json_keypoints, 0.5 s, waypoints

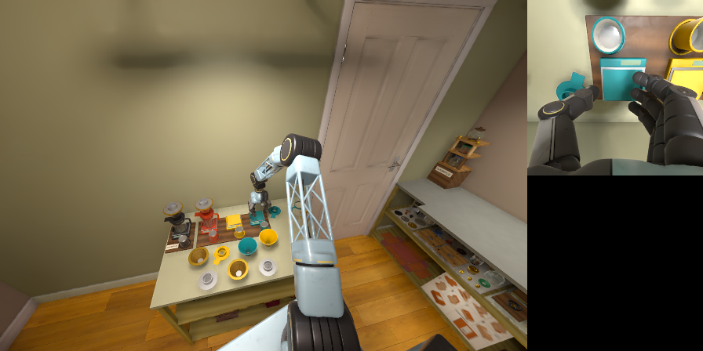R 785 -204 111, 0 0 -100, 30 95 0, 53, tips 0 -39 176, 30 37 178, 0 38 178, -30 37 178. Base. Camera 18 163 1000, 73 -38 -58, -46 -89 0
{"arm": {"points": [784.4, -204.1, 231.2, 773.7, -239.1, 111.2, 796.0, -169.4, 111.2], "thumb": [0.0, -38.8, 176.0], "index": [30.3, 37.4, 178.2], "middle": [0.0, 37.7, 178.2], "ring": [-30.3, 37.3, 178.3]}, "base": [0.0, 0.0, 0.000]}

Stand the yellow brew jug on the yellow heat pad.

{"arm": {"points": [681.4, -368.6, 260.4, 657.1, -416.0, 140.3, 706.1, -320.6, 140.6], "thumb": [0.0, -56.0, 176.1], "index": [30.3, 54.0, 178.3], "middle": [0.0, 54.4, 178.2], "ring": [-30.3, 53.9, 178.3]}, "base": [0.1, 0.0, 0.000]}
